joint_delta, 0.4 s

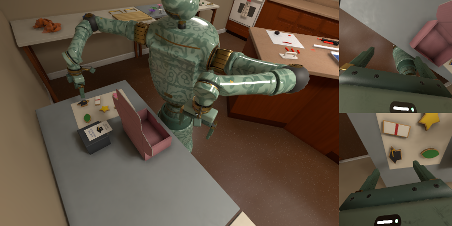R joints 113 76 -116 109 106 -86 80, 459 -423 105, 13 -6 -99, 35 94 -1, 92. L joints 137 59 -119 117 140 -103 86, 430 280 247, 1 0 -100, 1 -100 0, 110. Torso joints 288. Base. Camera 835 368 755, -61 -31 -73, -52 85 8

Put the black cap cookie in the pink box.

R486487453480436585506494 L503500500500503498501500 T499 B500500500
